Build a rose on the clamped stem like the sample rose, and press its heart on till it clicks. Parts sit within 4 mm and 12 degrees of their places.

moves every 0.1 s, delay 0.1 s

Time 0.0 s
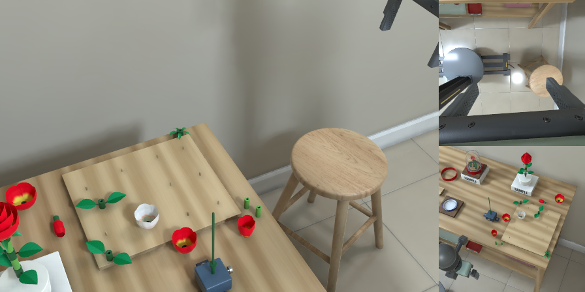C543 R582638459485599496449496586110e635562384

hold
R492502498499501501500
R480506494498502504500
R466510491496504507500
R457513488494506510500
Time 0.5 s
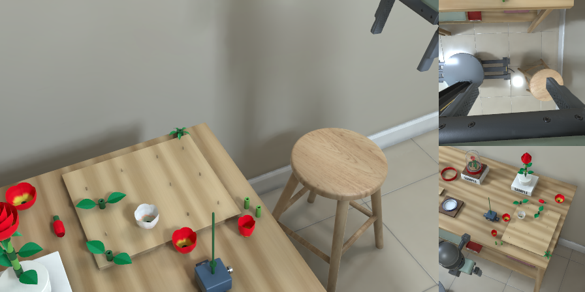C543 R576639458480598494451495587110e634563385

R452515486493508513500
R451516485492509515500
R451515485493509516500
R451516484493509517500
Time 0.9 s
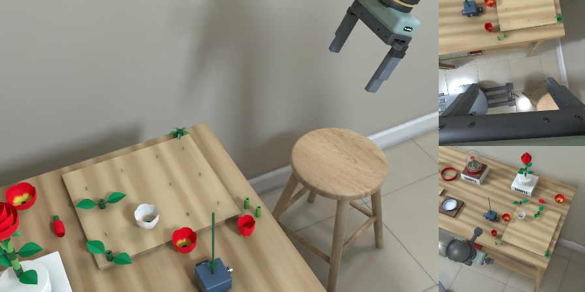C543 R552647450458590486465497594110e628565390

R451516483493509519500
R452516483494510519460e496505511
R453516483495510518460
R454516482496509518460
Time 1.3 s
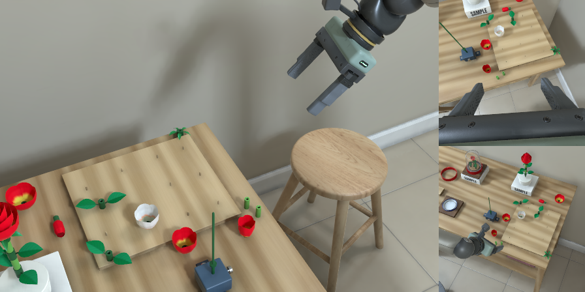C543 R530654442433573486479499598070e625568394

R454516482497508517460
R456516482498508516473
R457517481498507514500
R457517479499506512500
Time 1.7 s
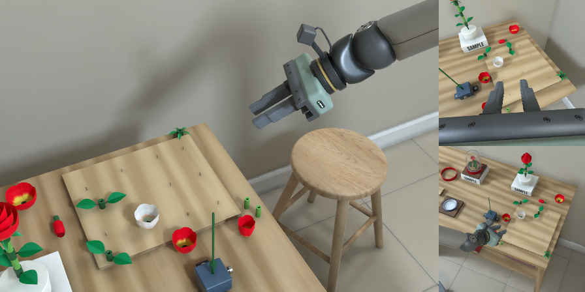C543 R510662434417555492491500600026e620573402

R457517479500504508500
R458517478
R458517477
R458517476
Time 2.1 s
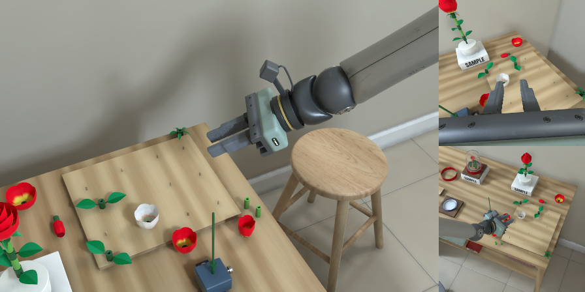C543 R491669424413549495494500600026e607581406

R459518475
R461518475
R462518473e467520489
R463519472e467520486
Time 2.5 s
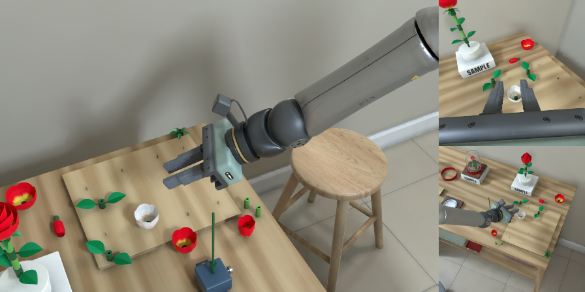C543 R475677414413549495494500600026e595587403

R464519472e467521482
R466520471e468521479
R473519476e473520481
R480517483e480516485
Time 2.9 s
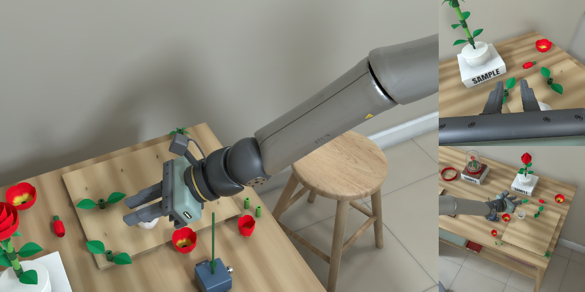C543 R459687400413549495494500600026e578599394

R489511491e488511491
R496504496e496504496
Re500500499
hold
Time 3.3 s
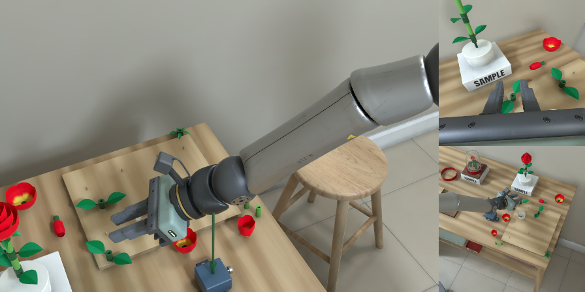C543 R456689397413549495494500600026e575602392

hold
R499506500500500499500
R496516499500500497500
R494523498500500496500
R492524498500500496500
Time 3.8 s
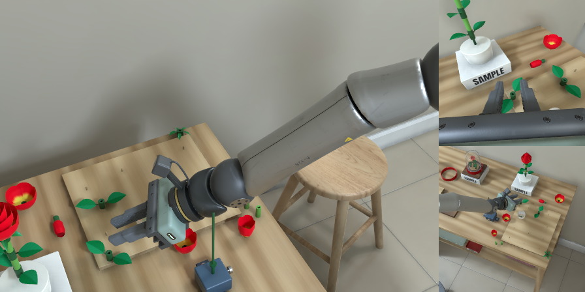C543 R455694397414551495494500600026e572606392

R492523499500500497500
R493521500
R495515500
R496507500
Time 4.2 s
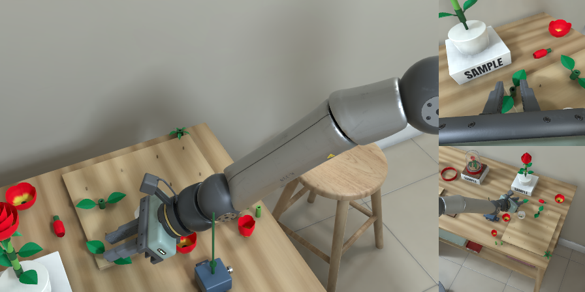C543 R451704397416554495494500600026e568613392

R498503500
R500501500
hold
R500499500500500500482
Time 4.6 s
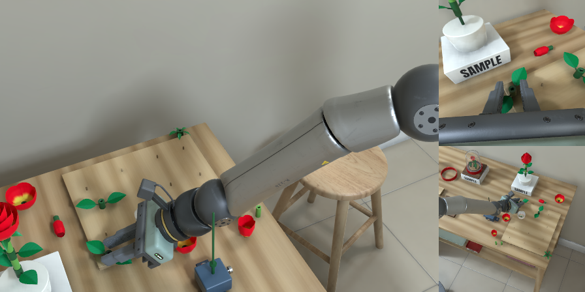C543 R451705397416554495494500600026e568614392

hold
R500500500
hold
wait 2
R501487501
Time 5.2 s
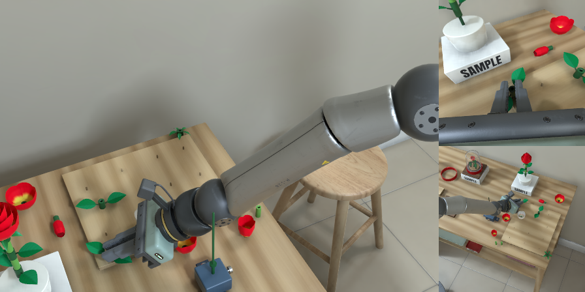C543 R451705397416554495494500600010e568614392

R502473501
R506461502
R510456502
R515452501
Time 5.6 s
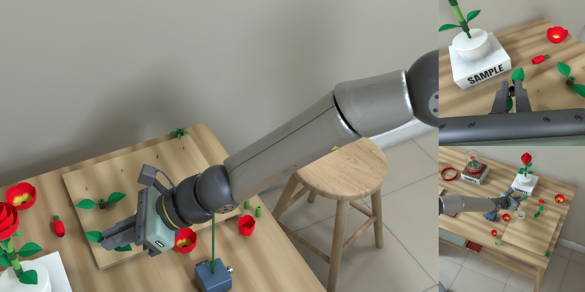C543 R452695397416554495494500600010e572607393

R518454498
R521456495500503499500
R524458492500507499500
R528463487500510500500
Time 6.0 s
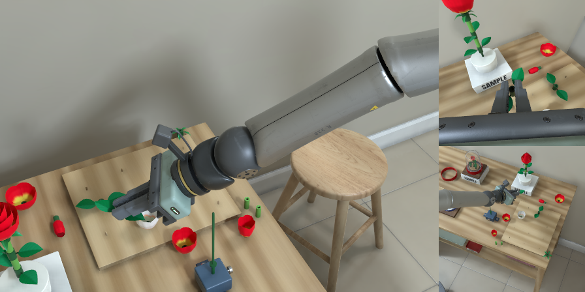C543 R460674397416554497496500600009e584591392

R529467486500513500500
R526473486500513500500e521474444
R523481487500511500500
R521486488500510500500
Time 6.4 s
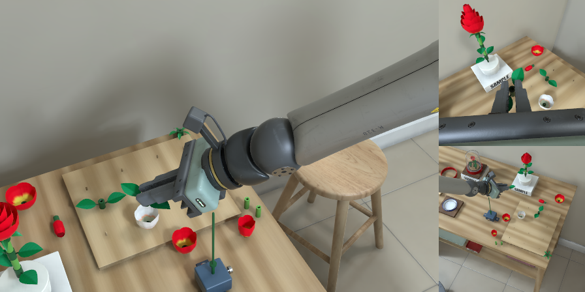C543 R474658390417554513516500599009e596574364

R522487484501509500500
R525490481501507500500
R526493481500506500500
R521501485500504500500
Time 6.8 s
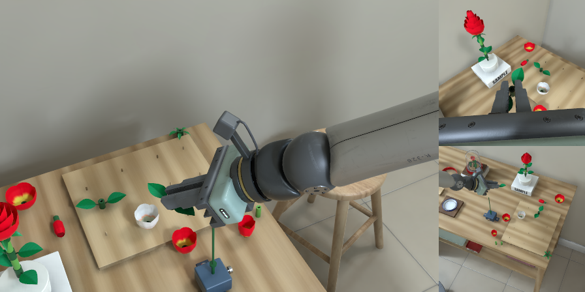C543 R483654384419554522526500597009e602571348

R514508488
R507508494
hold
R500501500
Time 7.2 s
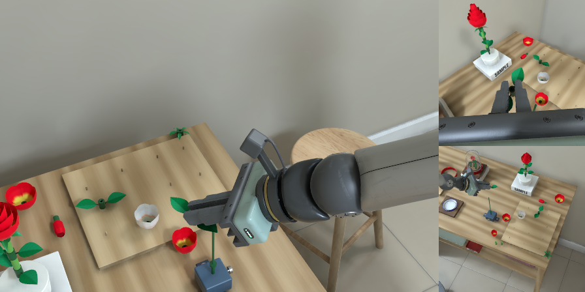C543 R490655379420554525529500596009e606572337

hold
hold
hold
R504500505e501499498
R509500511e503498499
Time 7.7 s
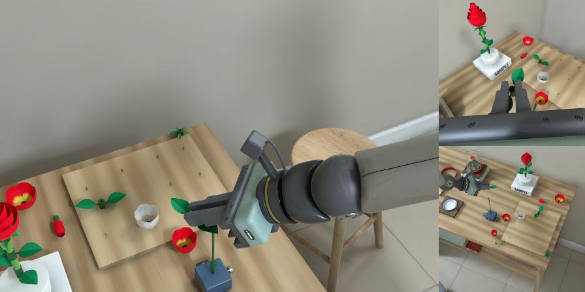C543 R490656379420554525529500596009e606572337

R512501513
R512502514
R510503513500501500500e501499500
R508504510e499501497
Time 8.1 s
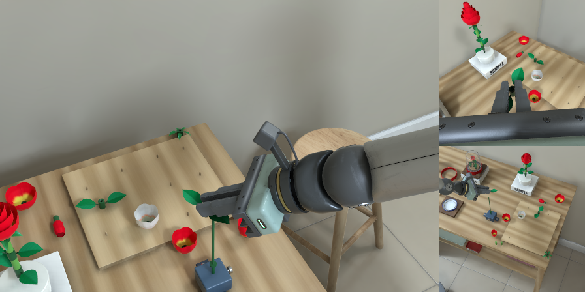C543 R495656384420554525529500596009e608570338

R504503505e499501499
R502501503
hold
hold
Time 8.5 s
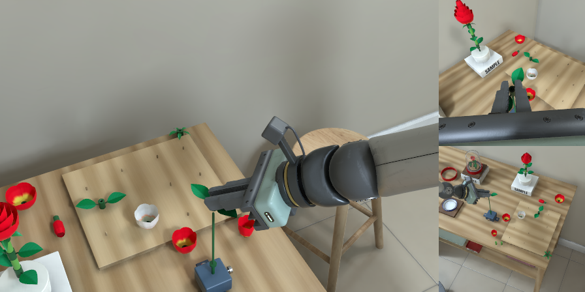C543 R497657387420554525530500595009e607571338

hold
R499502500
R499504500
R499505500e495504493
R500505500e495505492
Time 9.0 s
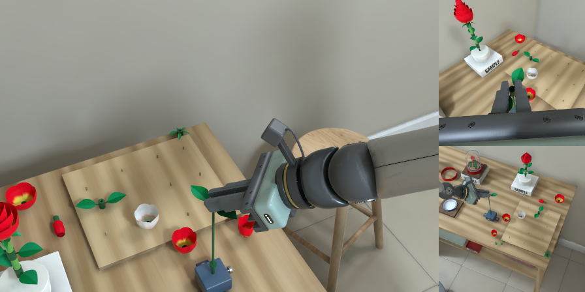C543 R497658387420554525530500595009e607571337

R500506499e496504494
Re497503496
R500502500
hold
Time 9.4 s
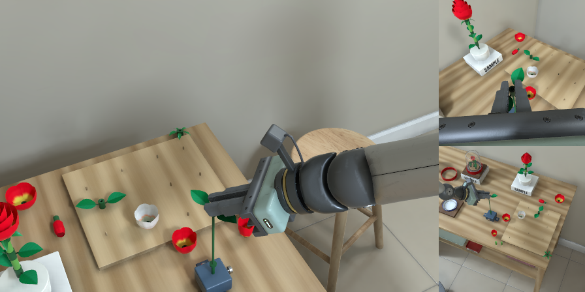C543 R497660387420554525530500595010e605573334

hold
hold
R500514500e488511487
R500529500e476525473
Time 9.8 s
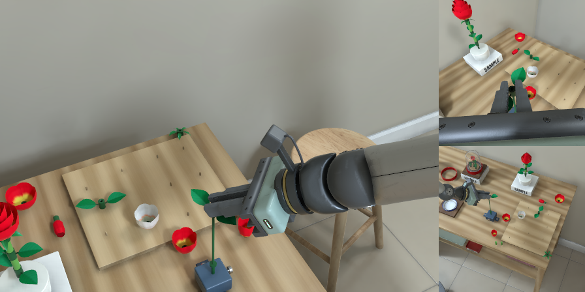C543 R497661387420554525530500595011e605573334

R499537500e472532470
R500538500e472533476
R500539500
R500538500
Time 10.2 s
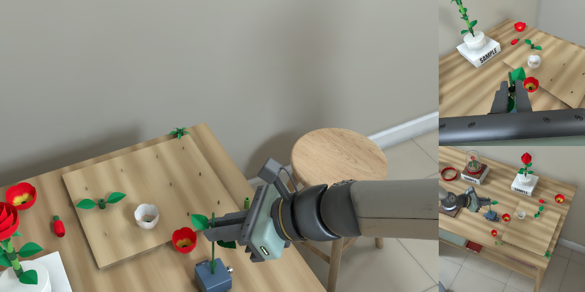C543 R497677387420554525530500595011e593586323

R501534500
R501527500e484528487
R500517500e490522487
R500508500e495514491
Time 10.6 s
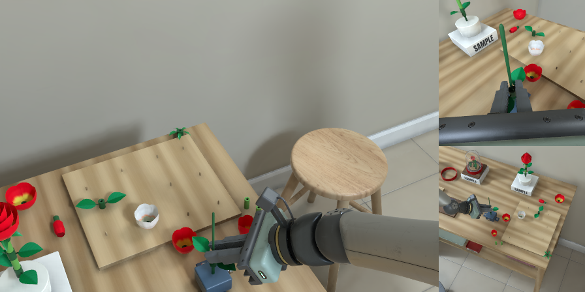C543 R497692387420554525530500595011e583601315

R500503500
R500501499500500500513
hold
R500500500
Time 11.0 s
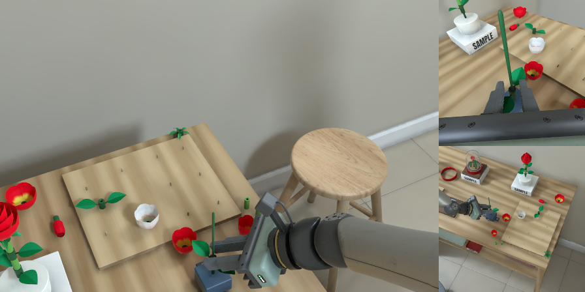C543 R497692387420554525530500595024e583603314

hold
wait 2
R510493497
R521487496
R530486505500501499500
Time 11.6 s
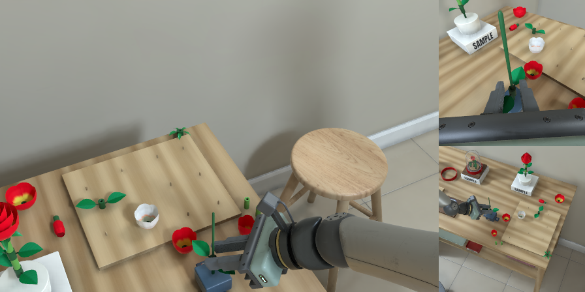C543 R500690386420554525530500595024e586599313

R533490518499503497500
R530498532498505496500
R525505542498506495504
R520512545498507494500
